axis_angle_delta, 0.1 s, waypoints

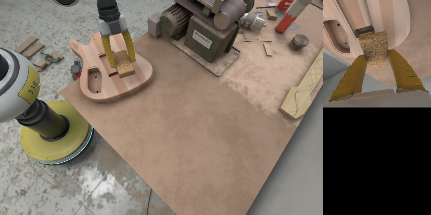R 546 33 133, 15 -35 -92, 92 39 1, 59. Camera 640 -422 680, 8 43 -90, 100 -3 7

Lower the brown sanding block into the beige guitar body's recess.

position: -2.1 2.1 -0.3; rotation: -0.02 0.27 0.96 1.6; gripper: 5.0
